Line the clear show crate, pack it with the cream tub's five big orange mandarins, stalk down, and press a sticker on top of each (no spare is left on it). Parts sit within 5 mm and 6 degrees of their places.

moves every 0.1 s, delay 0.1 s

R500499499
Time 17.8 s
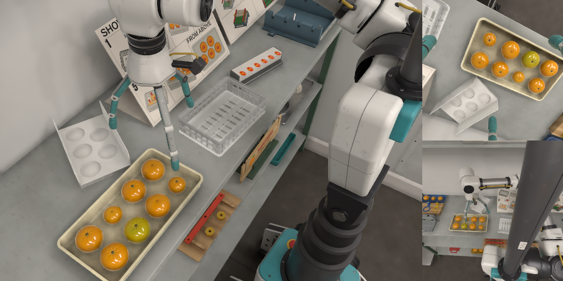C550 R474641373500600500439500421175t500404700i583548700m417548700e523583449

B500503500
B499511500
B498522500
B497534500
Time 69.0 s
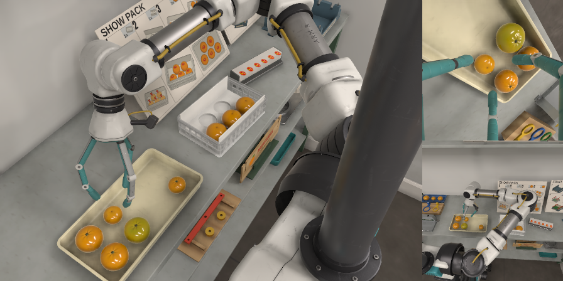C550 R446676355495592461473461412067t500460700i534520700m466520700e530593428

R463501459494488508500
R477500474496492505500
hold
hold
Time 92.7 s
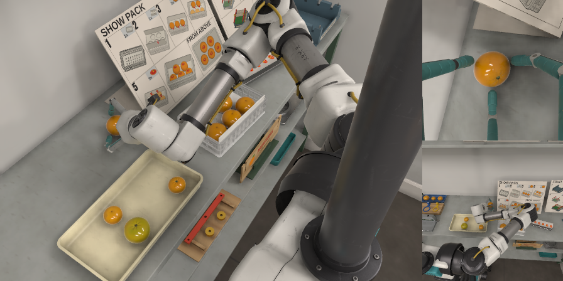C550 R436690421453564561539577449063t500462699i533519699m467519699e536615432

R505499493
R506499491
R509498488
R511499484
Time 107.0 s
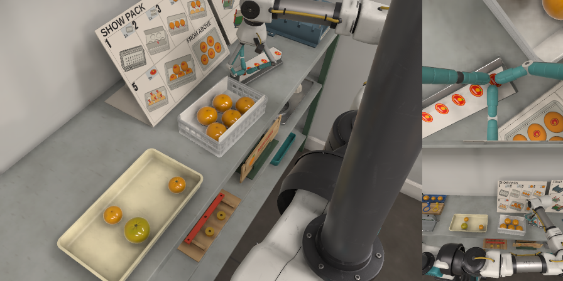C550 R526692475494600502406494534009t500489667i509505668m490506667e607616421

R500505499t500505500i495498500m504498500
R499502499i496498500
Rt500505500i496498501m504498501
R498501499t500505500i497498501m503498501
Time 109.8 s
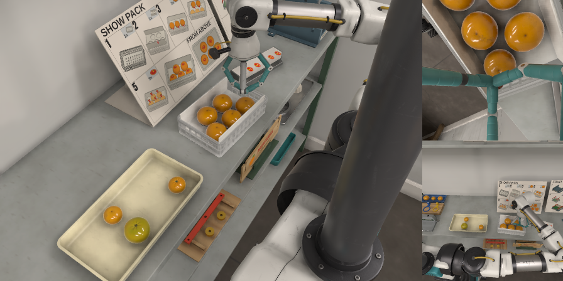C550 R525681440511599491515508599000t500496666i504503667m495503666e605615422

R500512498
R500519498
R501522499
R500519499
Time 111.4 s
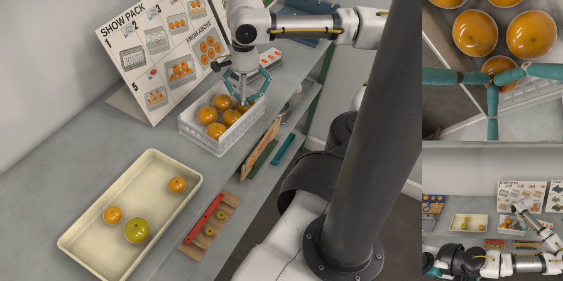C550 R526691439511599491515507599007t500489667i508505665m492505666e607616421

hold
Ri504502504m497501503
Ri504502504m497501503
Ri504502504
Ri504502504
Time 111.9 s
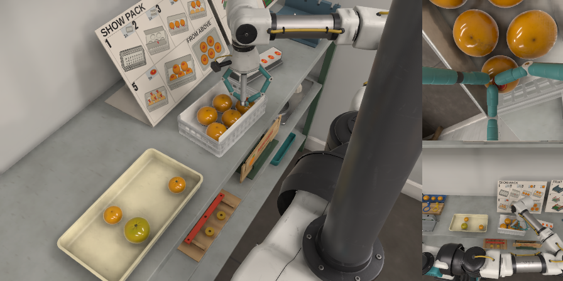C550 R526691439511599491515507599008t500489667i509505666m491505667e607616421

hold
Ri504502504
Rm498501502
hold
Ri505502504
R501500498
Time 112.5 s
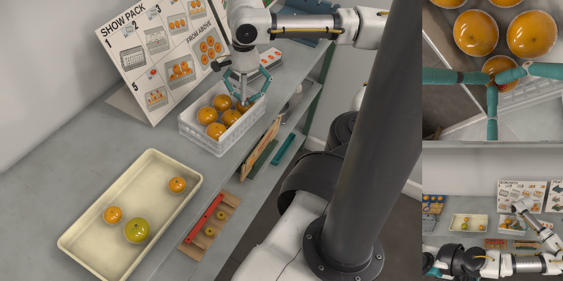C550 R526691439511599491515507599009t500489667i509505667m490505668e607616421

R501498498
R501489499500499500500
R501478500500498500500m499501501
R502472509500490501500
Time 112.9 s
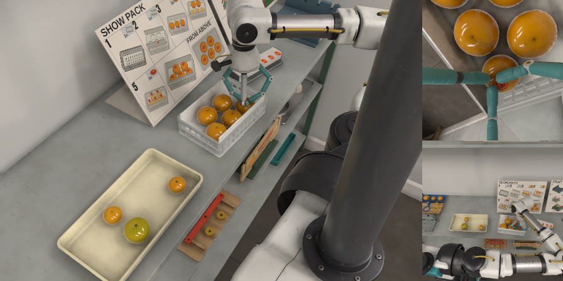C550 R526690439511599491514507599012t500489667i511506669m489506669e607616421

R504473521501478503500i498499498m501499498
R506482535502464505500i496498497m502499498
R509491546502453506500
R510497553503446507500
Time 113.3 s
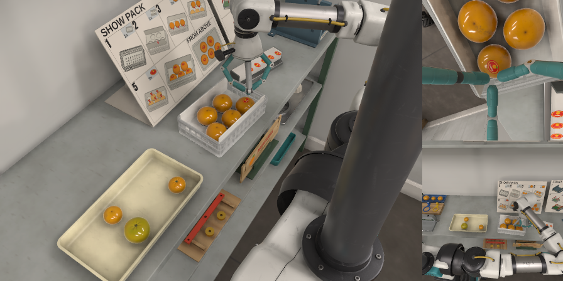C550 R527682445509599494495507600011t500489667i512506669m490506668e607616421

R511500556503442508500
R511501557503441508500
R512501557504441508500
R511501552504447507500
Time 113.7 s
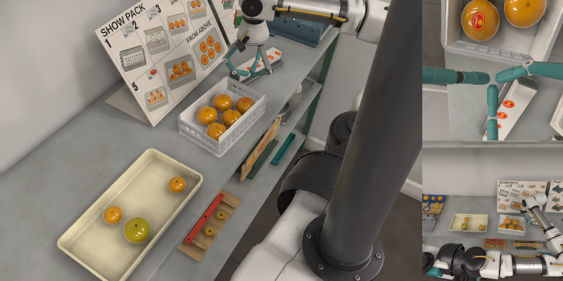C550 R529682463503600500439502579009t500489667i510505668m491505667e609616420

R509500543503456506500
R506499529502470504500
hold
R501499505502493501500
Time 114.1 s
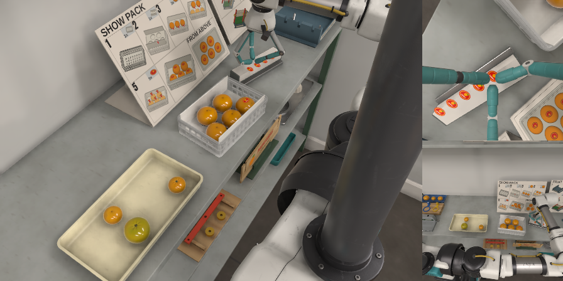C550 R532683478495600501408495539009t500489667i510505668m491505667e608616420

hold
hold
hold
R500503498500500500500
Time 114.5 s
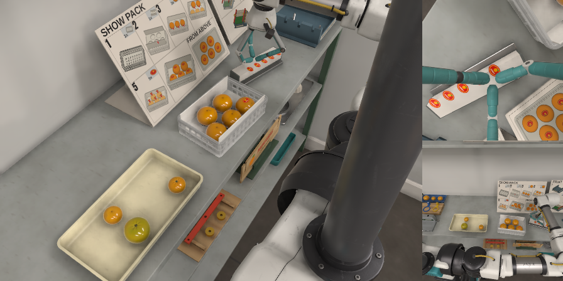C550 R532683480494600503406493533009t500489667i510505668m491505667e609616420

R500508498
R500517498
R500524498
R500525498
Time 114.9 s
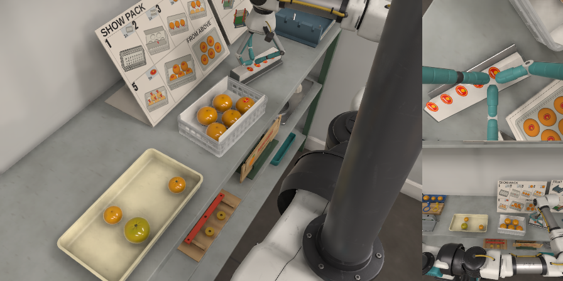C550 R532686480494600502406494533009t500489667i510505668m491505667e609616420

R500521498
R500514499
R500508499t500503500i497499499m502499500
Rt500505500i495498499m504498500
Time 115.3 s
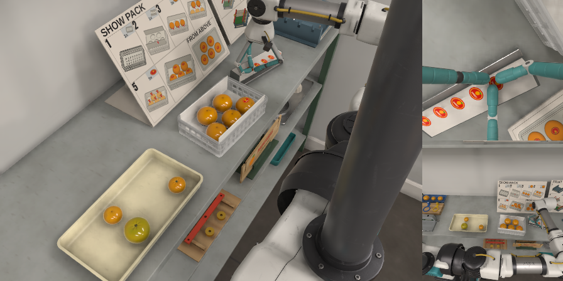C550 R532693480494600502406494533009t500489667i510505668m491505667e609617420

R499501499t500505500
R498501499t500500501i496498501m504498501
Rt500499500i497498501m503498501
Rt500501499i500500501m500500501
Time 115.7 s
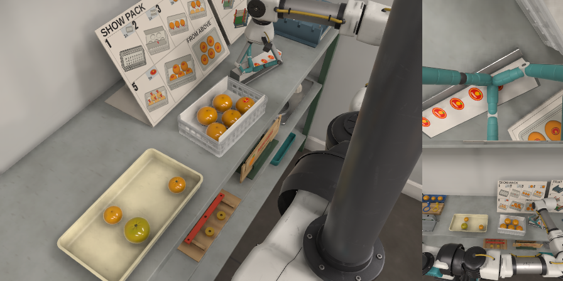C550 R532693480494600503406493533000t500493668i505503667m494503667e608617420

Rt500505498i497499498m503499498
R499499499t500508496i493497496m507497496
R499495499t500509495i491496494m509496494
R499485498500501500500i491496495m509496495
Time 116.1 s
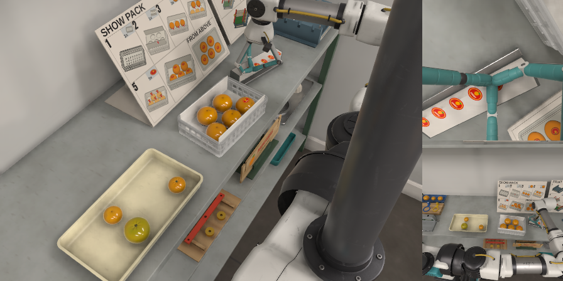C550 R532694480494600503406493533000t500494667i505502667m495502666e608617420

R497475494500504500500
R492471478499515498500
R487475459499528496500
R480482441498541494500
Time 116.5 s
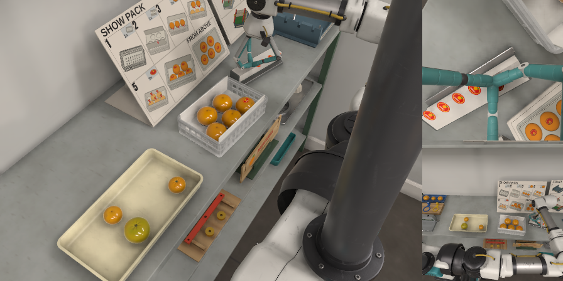C550 R530687477495600502409494541000t500495666i504503666m495503666e608616420

R476488430498550493500
R475491424497556492500
R474492422497558492500
R474492422496559492500e481499512
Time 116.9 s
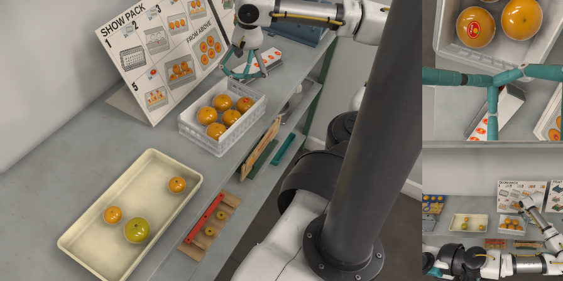C550 R523683456503600501442501582000t500495666i504503666m495503666e607616421

R475493424497557492500e479497512
R479493434497549493500
R484495448498539494500
R491496468498525496500
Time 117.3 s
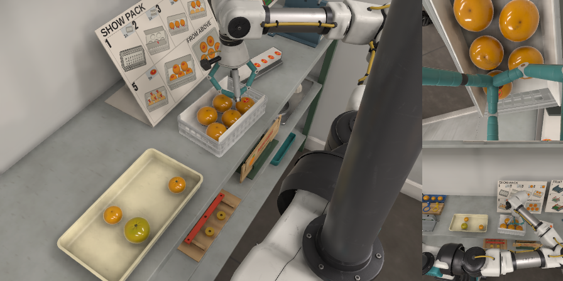C550 R516682433510599494498506600000t500495666i504503666m495503666e600616425

R496498483
hold
Rt500502499i497498499m503498499
Rt500501500i498499500m502499500
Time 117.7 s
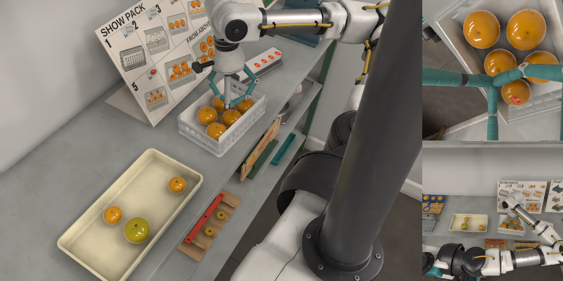C550 R515681427511599491514507599000t500495666i505503666m495503666e598615426

Rt500501500m501499500
Ri498499499m502499499
hold
R500501499
R500507499
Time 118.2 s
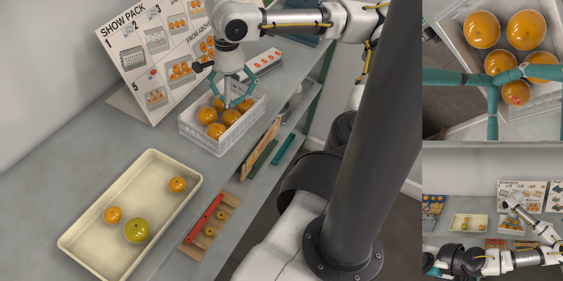C550 R515681427511599491514508599000t500494667i505503668m495503667e598615426

R499514499i497498498
R499520499
R499521499
R500518498
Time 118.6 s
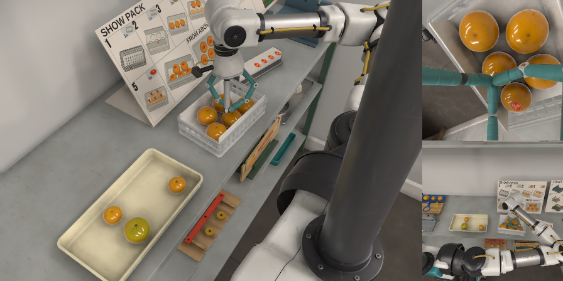C550 R514686427511599491514508599000t500494667i505503667m495503667e598616426

R500513499
R500508498
R500505499
hold
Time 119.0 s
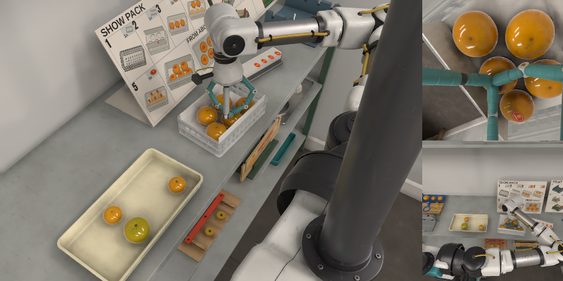C550 R514691427511599491514508599000t500494667i505503667m495503667e598617426

R501501498i498499499
R502501497t500499499i501501500m499500500
R503500496t500496500i503502501m497502501
R504500496t500495500i504503501m496502501
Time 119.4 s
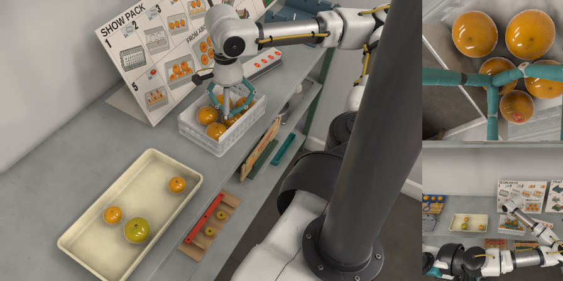C550 R515691427511599491514507599000t500493667i505503666m495503666e598617426

R503500496t500496501i505503502m496502502
Rt500498501m496502502
Ri504502502
R501500498m497502502
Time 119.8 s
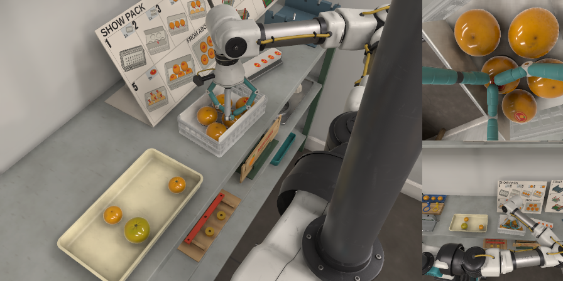C550 R515691426511599491514507599008t500489668i508505666m492505667e599617426

Ri504502503
Rm497501502
hold
hold
Ri503502504
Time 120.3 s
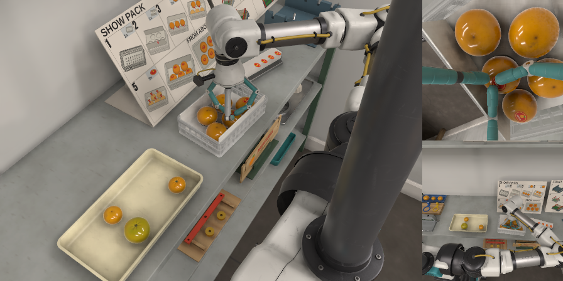C550 R515691426511599491514507599010t500489668i510506666m490506667e599617426

Rm498501503
hold
Rm499501502
R501500498
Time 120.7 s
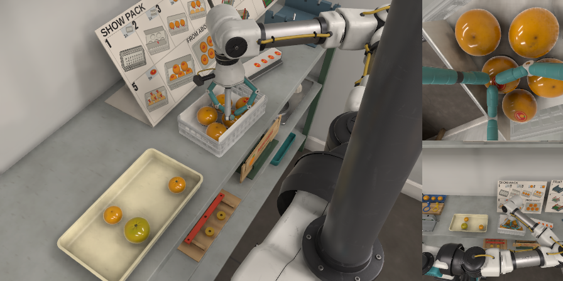C550 R515691426511599491514507599010t500489668i510506667m490506668e599617426

R501497498i502501503
R501489499
R501478500500499500500
R505473510500492501500m501499500
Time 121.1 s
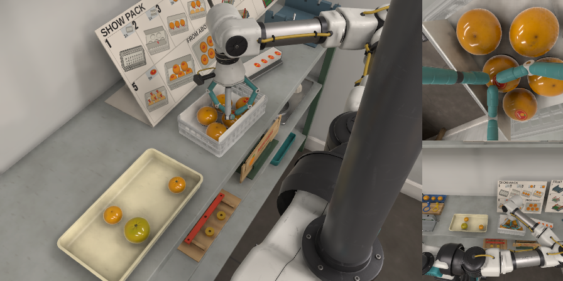C550 R515689426511599491514507599012t500489668i511507670m489507669e599617426

R511473524501483503500i499499498m501499499
R518481542501471504500i498499498
R523490556502462506500i498499498m501500499
R527496564502456506500
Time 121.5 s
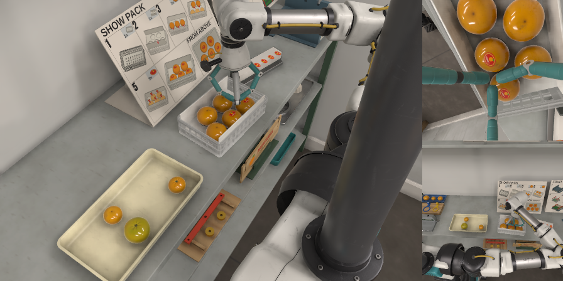C550 R519682435509599494494507600010t500489668i510506668m490506668e601616424

R529500568503453506500
R530500569503452506500
R530501570503451507500
R529500570503451507500
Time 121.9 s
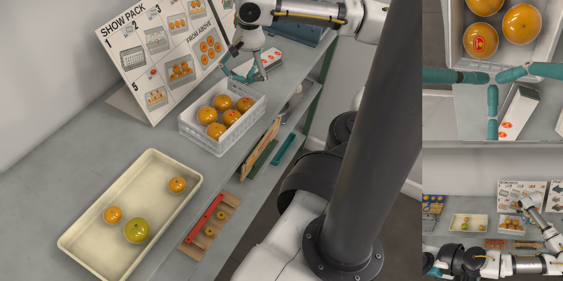C550 R527682457504600499446503584009t500489668i509505668m491506668e608616421

R530501570503451507500
R527500561504457506500
R522500550503465505500
R514499531503477503500
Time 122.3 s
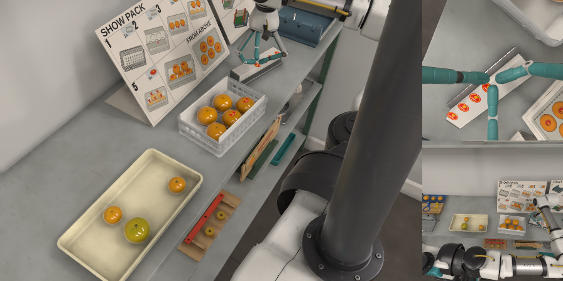C550 R535683479496600501412496548009t500489668i509505668m491506668e610616419

R507499516502487501500
hold
hold
hold
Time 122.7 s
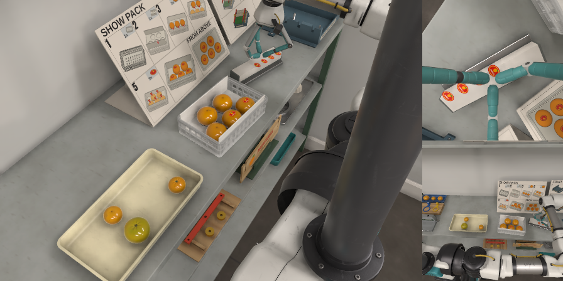C550 R538683485494600502406494533009t500489668i509505668m491506668e609616420

hold
R500503498
R500509498
R500518498
R500524499
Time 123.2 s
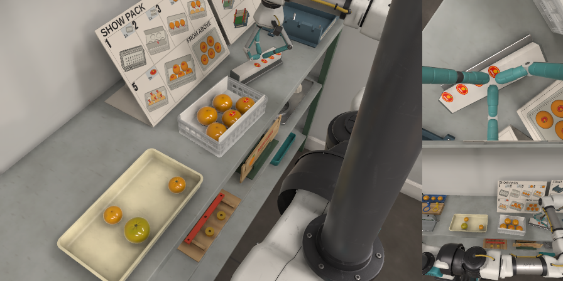C550 R538685485494600502406494533009t500489668i509505668m491506668e610616420

R500524498
R500521498
R500513498
R500508498t500503500i497498500m503498500
